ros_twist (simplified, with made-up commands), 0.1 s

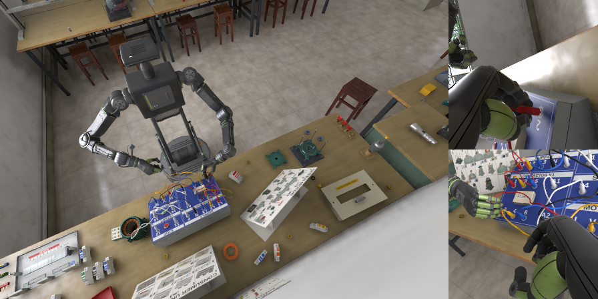R 410 -141 937, -17 77 -62, 98 21 -2, 12, tips 17 28 106, 17 66 108, 6 43 74, -10 40 66, -22 40 60. L 573 77 867, 56 -53 -64, 73 68 8, 0, tips 13 -41 123, 22 -59 126, 4 -50 125, -12 -48 122, -28 -50 109. Base. Camera 1087 5 2018, -48 18 -86, 42 90 -4

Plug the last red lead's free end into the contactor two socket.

right_twist: {linear: {x: 0.000, y: 0.000, z: 0.000}, angular: {x: 0.00, y: 0.00, z: 0.00}}
right_gripper: {position: 0.012}
right_thumb: {thumb_x: 0.000, thumb_y: 0.000, thumb_z: 0.000}
right_index: {index_x: 0.000, index_y: 0.000, index_z: 0.000}
right_middle: {middle_x: 0.000, middle_y: 0.000, middle_z: 0.000}
right_ring: {ring_x: 0.000, ring_y: 0.000, ring_z: 0.000}
right_little: {little_x: 0.000, little_y: 0.000, little_z: 0.000}
left_twist: {linear: {x: 0.009, y: 0.001, z: -0.012}, angular: {x: 0.00, y: 0.00, z: 0.00}}
left_gripper: {position: 0.000}
left_thumb: {thumb_x: -0.001, thumb_y: 0.014, thumb_z: 0.004}
left_index: {index_x: -0.005, index_y: 0.022, index_z: -0.009}
left_middle: {middle_x: 0.000, middle_y: 0.000, middle_z: 0.000}
left_ring: {ring_x: 0.000, ring_y: 0.000, ring_z: 0.000}
left_little: {little_x: 0.000, little_y: 0.000, little_z: 0.000}
cmd_vel: {linear: {x: 0.000, y: 0.000}, angular: {z: 0.00}}
